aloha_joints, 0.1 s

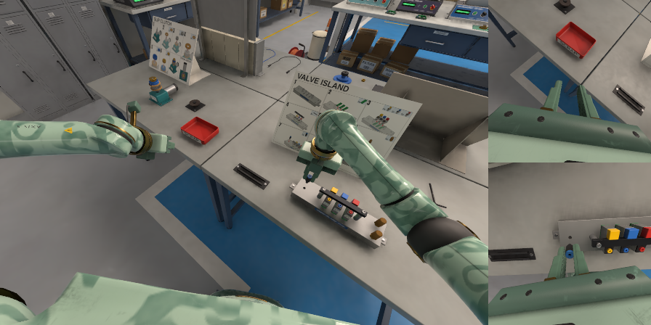R joints 50 20 -45 89 96 -136 -65, 499 -150 103, 0 0 -100, -34 -94 0, 15. L joints 99 69 -117 123 52 -62 -86, 502 320 176, 64 1 -77, 0 -100 0, 30. Torso joints 351. Base. Camera 136 11 601, 61 9 -78, 15 -99 0
[1.734, 1.204, -2.045, 2.146, 0.904, -1.081, -1.496, 0.28, 0.871, 0.352, -0.791, 1.545, 1.670, -2.381, -1.138, 0.13, 0.351, 0.000, 0.000, 0.000]

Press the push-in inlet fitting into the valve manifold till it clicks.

[1.735, 1.206, -2.044, 2.147, 0.905, -1.081, -1.498, 0.28, 0.824, 0.334, -0.756, 1.527, 1.589, -2.347, -1.198, 0.00, 0.351, 0.000, 0.000, 0.000]
